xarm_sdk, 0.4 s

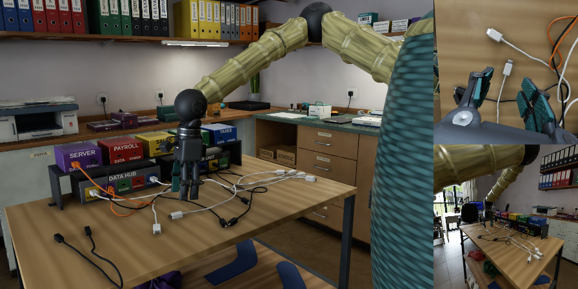R 679 -95 76, 6 10 -99, 85 -52 0, 58. Base. Camera 132 565 398, 54 -81 -23, -84 -55 -2
arm.set_servo_cartesian([678.8, -94.6, 76.1, -180.0, -7.0, 58.3])
arm.set_gripper_position(440)
base.move(0.0, 0.0, 0.0)

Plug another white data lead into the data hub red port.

arm.set_servo_cartesian([679.5, -94.8, 63.4, -179.9, -7.0, 58.2])
arm.set_gripper_position(242)
